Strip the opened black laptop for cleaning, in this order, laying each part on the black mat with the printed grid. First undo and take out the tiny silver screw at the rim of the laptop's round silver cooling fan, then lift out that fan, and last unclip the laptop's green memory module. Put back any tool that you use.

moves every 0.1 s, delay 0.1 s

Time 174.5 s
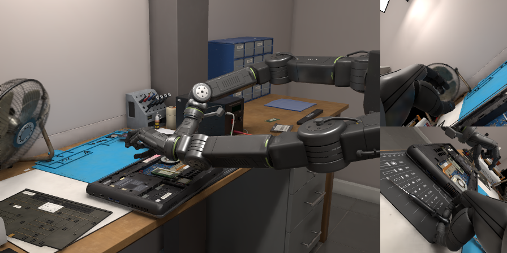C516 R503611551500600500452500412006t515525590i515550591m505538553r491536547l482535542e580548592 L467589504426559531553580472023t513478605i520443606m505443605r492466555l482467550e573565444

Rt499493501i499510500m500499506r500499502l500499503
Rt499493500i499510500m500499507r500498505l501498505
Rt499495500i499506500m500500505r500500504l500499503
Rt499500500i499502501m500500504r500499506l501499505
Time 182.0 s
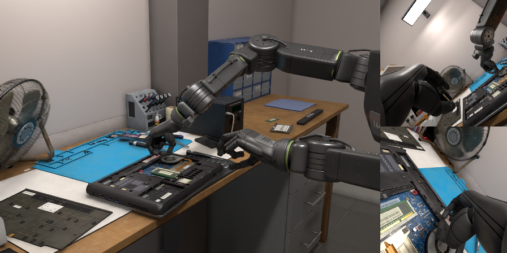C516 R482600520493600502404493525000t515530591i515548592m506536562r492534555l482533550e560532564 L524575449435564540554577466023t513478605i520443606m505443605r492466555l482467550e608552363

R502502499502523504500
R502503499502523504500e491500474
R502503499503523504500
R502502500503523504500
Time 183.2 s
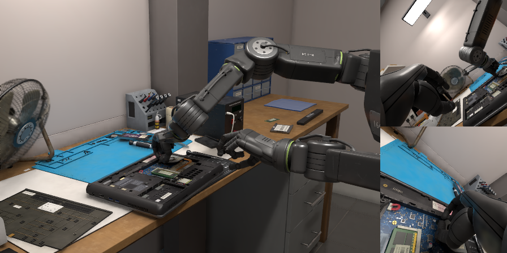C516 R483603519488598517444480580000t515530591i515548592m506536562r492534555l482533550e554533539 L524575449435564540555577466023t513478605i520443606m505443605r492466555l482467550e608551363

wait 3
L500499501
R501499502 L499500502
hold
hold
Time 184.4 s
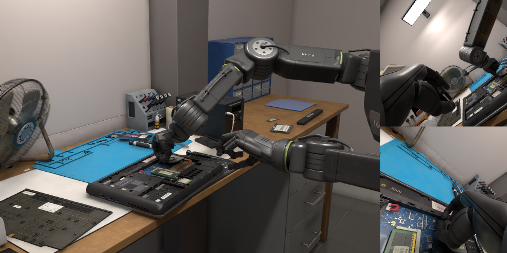C516 R483603520488598517444479580000t515530591i515548592m506536562r492534555l482533550e554533539 L524575449435564540554577466023t513478605i520443606m505443605r492466555l482467550e608552363

R501502500
hold
R501501500
R501501501
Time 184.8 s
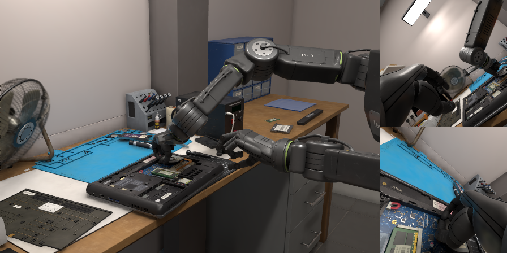C516 R483604520488598517444479580000t515530591i515548592m506536562r492534555l482533550e553534539 L524575449435564540554577466023t513478605i520443606m505443605r492466555l482467550e608552363

hold
hold
hold
hold
R501500500
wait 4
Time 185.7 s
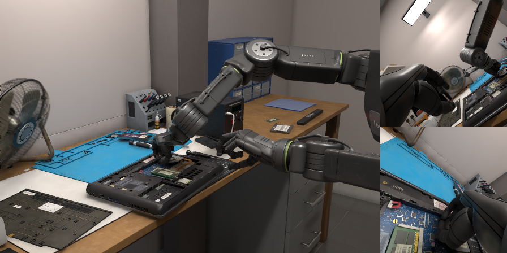C516 R483605520488598517444479580000t515530591i515548592m506536562r492534555l482533550e553535539 L524575449435564540554577466023t513478605i520443606m505443605r492466555l482467550e608552363

R501500501
hold
hold
R501500501
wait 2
Rt500505500i501495500
hold
Ri500495500
Rt500502498i500498498
Rt501504496i501496496m500500498r500500498l500500498
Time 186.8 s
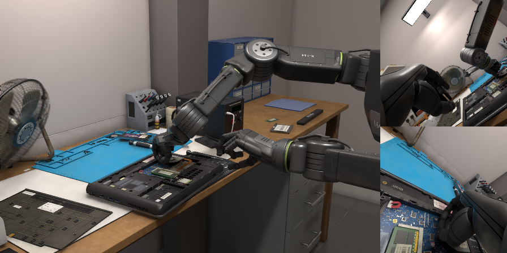C516 R483605520488598517444479580000t515532592i516546593m506536562r492534555l482533550e553535539 L524575449435564540554577466023t513478605i520443606m505443605r492466555l482467550e608552363

Rt501505496m500500497
Rt501506497i501495498r500500497l501500498
R501499500m500500497l501501498
Rm500500497r500500498
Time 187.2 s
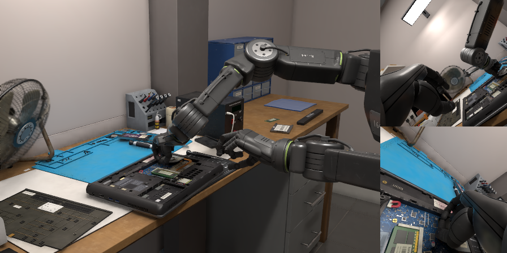C516 R483605520488598517444479580000t515532591i516546592m506536560r492534553l482533548e553535539 L524575449435564540554577466023t513478605i520443606m505443605r492466555l482467550e608552363

Rr500500498l500500498
Rm500500498r500500498l500500498
Rm500501498r500501498
Rl500501499
hold
R501499500r500501499
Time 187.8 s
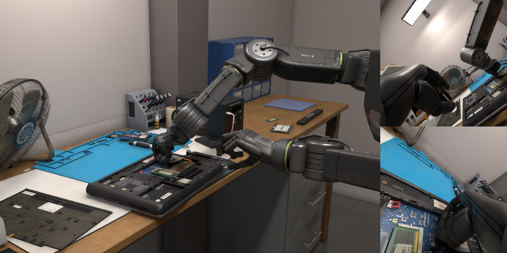C516 R483605520488598517444479580000t515532591i516546592m506537555r492535549l482534545e553535539 L524575449435564540554577466023t513478605i520443606m505443605r492466555l482467550e608552363

hold
R501498500
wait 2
R501497500
hold
R501496500
hold
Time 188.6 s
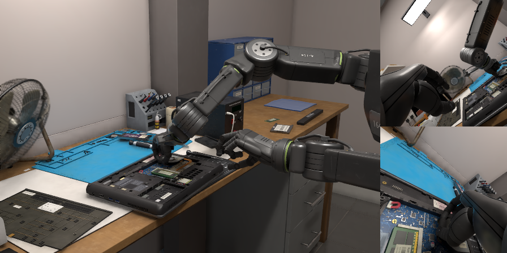C516 R483605520488598517444479581000t515535590i516546593m506537555r492535549l482534545e553534539 L524575449435564540555577466023t513478605i520443606m505443605r492466555l482467550e608552363

R501494500
R502494500
R501495501
R501495501
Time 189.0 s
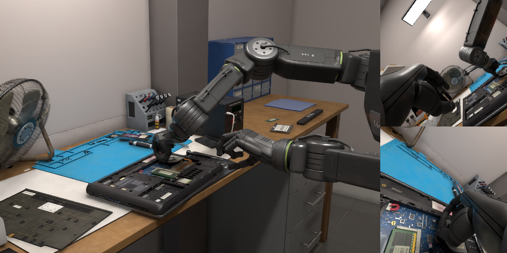C516 R483603520488598517444479580000t515534590i516546593m506537555r492535549l482534545e554534539 L524575449435564540554577466023t513478605i520443606m505443605r492466555l482467550e608552363

R501494501i501494496m500500499
R502494501e501495498
R501495500t501504498m500500498r500501498l500500499
R501497500
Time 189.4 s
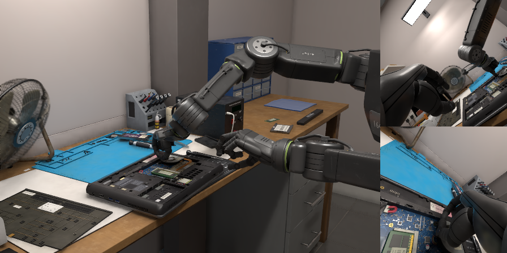C516 R483601520488598517444479581000t515534590i516545592m506537555r492535549l482534545e554533540 L524575449435564540554577466023t513478605i520443606m505443605r492466555l482467550e608552363

hold
hold
R508490506499497499500
R515481513498493498500e508476525
R524481521497488497500e513470540
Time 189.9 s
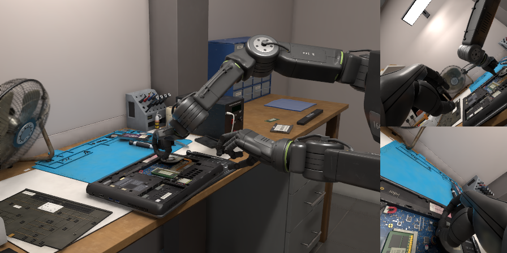C516 R483601520488598517444479580000t515534590i516545592m506537553r492536547l482534544e554531540 L524575449435564540554577466023t513478605i520443606m505443605r492466555l482467550e608552363

R530489527496484495500e518473549
R534496529495483494500
R535499530495482494500
R535500530495482494500
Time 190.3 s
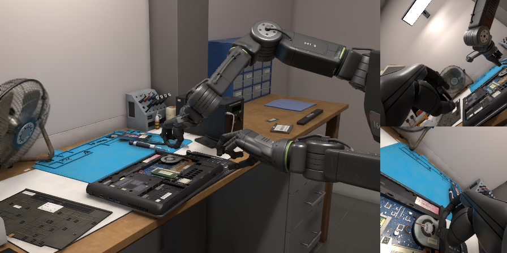C516 R491596528490599512431485571000t515534590i516545592m506537553r492536547l482534544e559522555 L524575449435564540554577466023t513478605i520443606m505443605r492466555l482467550e608552363

R536502529495482494500
R533511527495483495500t500505497i500495497l500501499e529515555
R528521522496486495500e525528549
R519528516497491497500e515533533
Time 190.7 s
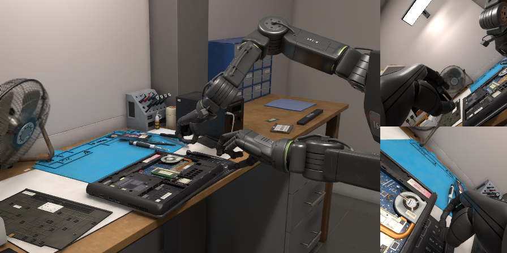C516 R503597537494600505417493556000t515534590i516545592m506537553r492536547l482535543e568520574 L524575449435564540554577466023t513478605i520443606m505443605r492466555l482467550e608552363

R510529509e504527514
R504525503i501496498e499520505
R502519500e497516501
R501513500e498514501
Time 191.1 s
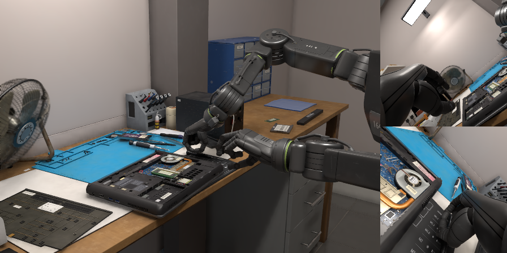C516 R507606541497600502413496549000t514534590i516545592m506537553r492536547l482535543e572530582 L524575449435564540555577466023t513478605i520443606m505443605r492466555l482467550e608552363

R501508500e499511501
R501506500
hold
R501502500
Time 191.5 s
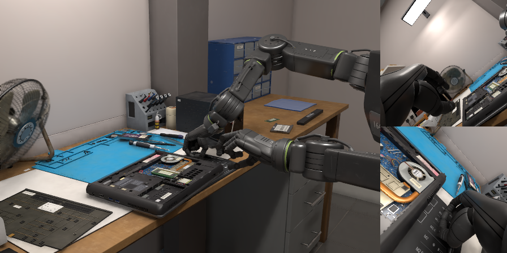C516 R507610541497600502413497549000t514534590i516545592m506537553r492536547l482535543e571534583 L524575449435564540554577466023t513478605i520443606m505443605r492466555l482467550e608552363

L501499500
Rt501504498i500497499
Ri500498499m500500501r500499501l501499501
Rt502504498i500497499m500500502r500499502
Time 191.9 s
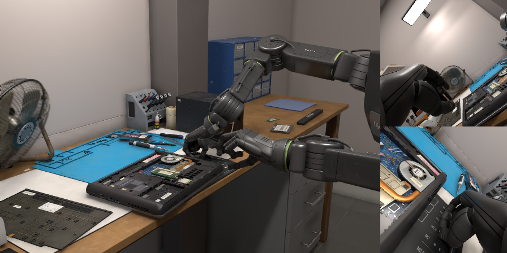C516 R507611541497600502413496549000t514534590i516545592m506537553r492536547l482535543e571534583 L524575449435564540554577466023t513478605i520443606m505443605r492466555l482467550e608552363

Rt502505498
Rt501502499i500498499m499500500r499500500
Rt499500500i500499500m500500499r500501499l500501499
Rt500499500i500501500
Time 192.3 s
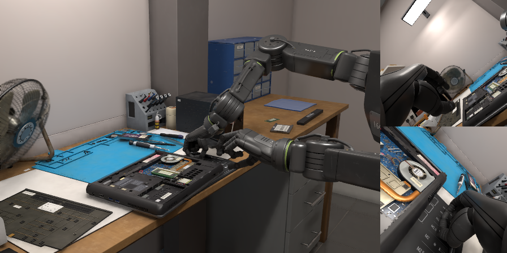C516 R507611541497600502413496549000t514534590i516545592m505537555r492535549l482534544e571534583 L524575449435564540554577466023t513478605i520443606m505443605r492466555l482467550e608552363

Rt500498500i500502500
Rt500497500i500503500
Rt500496500i500503500
Rt500494501i499506500m500499503r500500501l500499503
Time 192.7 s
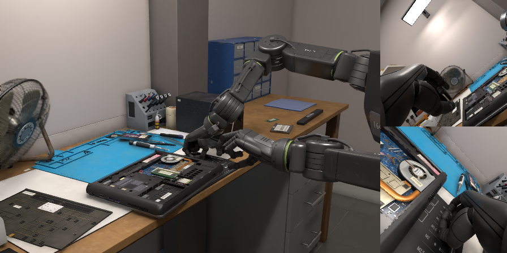C516 R507611541497600502413497549000t514532590i516547592m506537554r492536548l482535543e571534583 L524575449435564540555577466023t513478605i520443606m505443605r492466555l482467550e608552363

Rm500500505r500498505
Rm500500505l500498505
Rm500500505r499499502l500499503
Rm500500504r499500502l500500502
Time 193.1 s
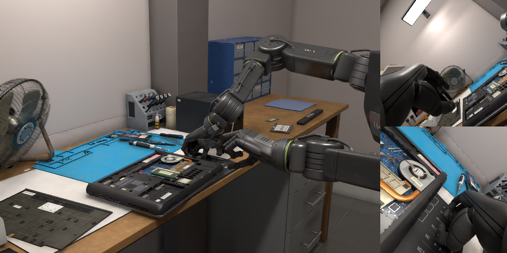C516 R507611541497600502413497549005t514527591i515553592m506537558r492534551l482534546e571534583 L524575449435564540554577466023t513478605i520443606m505443605r492466555l482467550e608552363

Rl500500501
Rl500500501
Rr500500502l500500501
hold
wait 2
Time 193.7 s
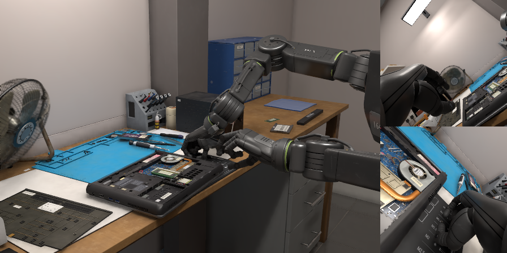C516 R507611541497600502413497549006t514526591i515553592m506537562r491534555l482534549e571534583 L524575449435564540554577466023t513478605i520443606m505443605r492466555l482467550e608552363

hold
R501498500
R501497500
R501494500
R501491500
R501486500
R501480500
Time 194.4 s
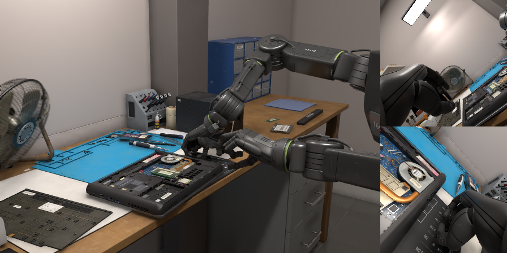C516 R507609541497600502413496549006t514526591i515553592m506537562r491534555l482534549e572534583 L524575449435564540554577466023t513478605i520443606m505443605r492466555l482467550e608552363

R501474500
R500467500
R501471500
R501480500
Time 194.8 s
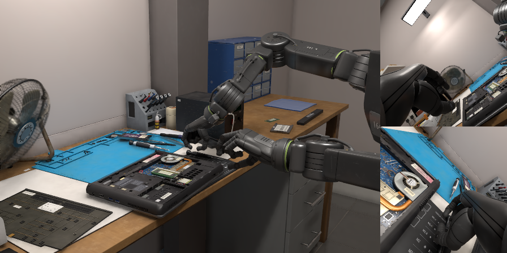C516 R507602541497600501413496549006t514526591i515553592m506537562r491534555l482534549e573531585 L524575449435564540554577466023t513478605i520443606m505443605r492466555l482467550e608552363

hold
hold
hold
hold
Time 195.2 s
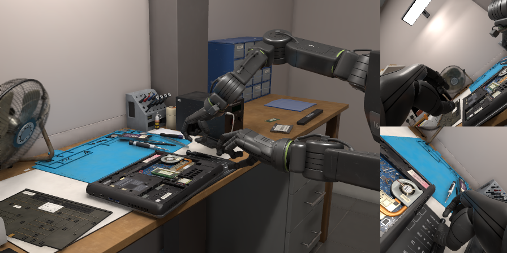C516 R507597541497600502413497549006t514526591i515553592m506537562r491534555l482534549e574530585 L524575449435564540555577466023t513478605i520443606m505443605r492466555l482467550e608552363

R489499488500495499500t500494500i499505499e490495488
R478499476500490499500t500489499i499511499
R468498467499486499500t498484500i498515499
R466498464499484499500t499487502i499513502
R465499463499484499500t499491502
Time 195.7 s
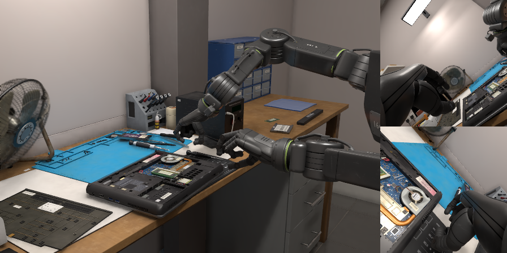C516 R501597535498600501409498542021t514516591i514563591m506537562r491534555l482534549e570528580 L524575449435564540555577466023t513478605i520443606m505443605r492466555l482467550e608552363

R468501465499485499500
R477506475499489499500
R488510486
R496509495
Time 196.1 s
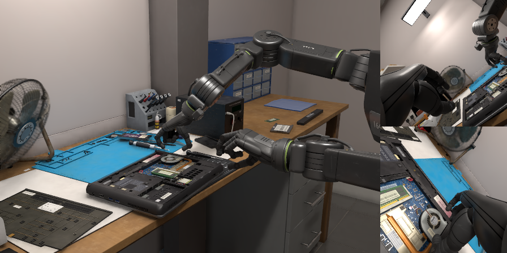C516 R491597524500600501404500526033t513508592i513570593m506537562r491534555l482534549e564530571 L524575449435564540555577466023t513478605i520443606m505443605r492466555l482467550e608552363

Re498502497
hold
R501500500
hold
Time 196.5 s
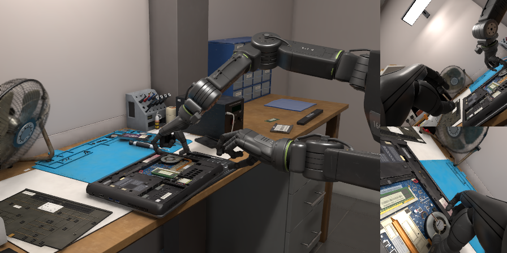C516 R490600523500600500403500524033t513508592i513570593m506537562r491534555l482534549e563531569 L524575449435564540554577466023t513478605i520443606m505443605r492466555l482467550e608552363

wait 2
R500502498500501501500
R499505497500502501500
R499508497500502500500
R500508498
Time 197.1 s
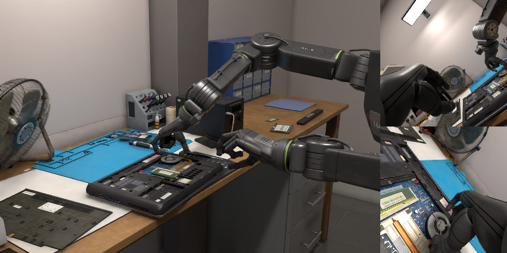C516 R489601522500600500403500525033t513508592i513570593m506537562r491534555l482534549e562531568 L524575449435564540554577466023t513478605i520443606m505443605r492466555l482467550e608552363

R501507499
R501504500
R501503501
R501502501
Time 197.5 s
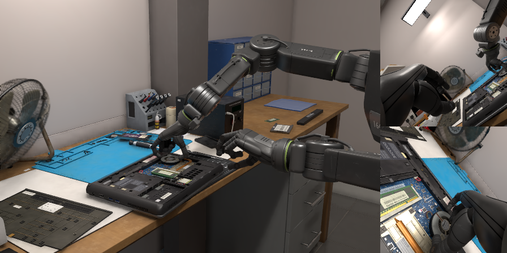C516 R489603521500600500403500526033t513508592i513570593m506537562r491534555l482534549e561533567 L524575449435564540554577466023t513478605i520443606m505443605r492466555l482467550e608552363

R501502500
R501501500
hold
Ri499501500
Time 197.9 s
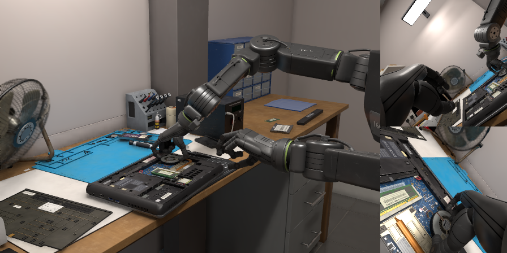C516 R489604522500600500403500526033t513508592i513570593m506537562r491534555l482534549e561533567 L524575449435564540554577466023t513478605i520443606m505443605r492466555l482467550e608552363

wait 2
R501501501500500501500t500505498i500496498l501499501
R501501501501500502500
hold
Rt499500500i500500501
Rt500503500i500499500m500500499r500500499l500500499
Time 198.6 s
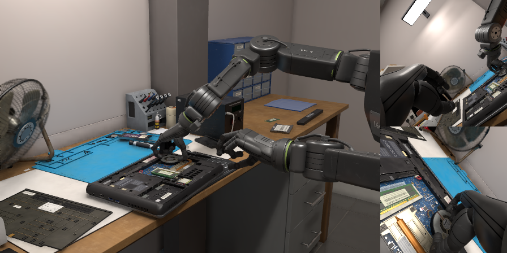C516 R489604522499600501403499526029t513510591i513567591m506537562r491534555l482533550e561533568 L524575449435564540554577466023t513478605i520443606m505443605r492466555l482467550e608552363

Rt500504500i500497500m500500497r500500498l500500498
Rl501500498
Rt500508498i501494498m500500497r500500498l501500498
Rm500500497r500500498l501500498
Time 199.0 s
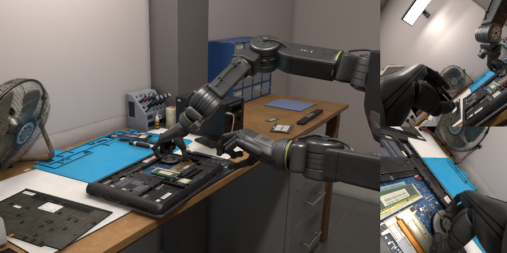C516 R489604522498600501403498526028t513510592i513564592m506537559r491534553l482533548e561533567 L524575449435564540554577466023t513478605i520443606m505443605r492466555l482467550e608552363

Rt500509498r500500498
Ri500499500m500500497r500500498l500500498
Rr500500498l500500498
Rm500500498r500500498
Rm500500498r500500498l500500498
